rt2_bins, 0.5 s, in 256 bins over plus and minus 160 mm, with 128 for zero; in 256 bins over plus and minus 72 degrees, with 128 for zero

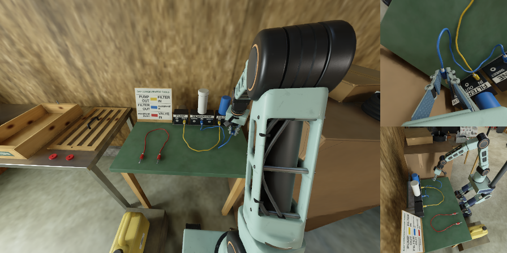R 563 -83 110, 26 -15 -95, 47 88 -1, 17. Base. Head 3 41. Camera 4 140 615, 76 4 -65, 6 -100 0

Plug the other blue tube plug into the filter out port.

0 186 131 96 129 127 172 255 128 128 128 128 128
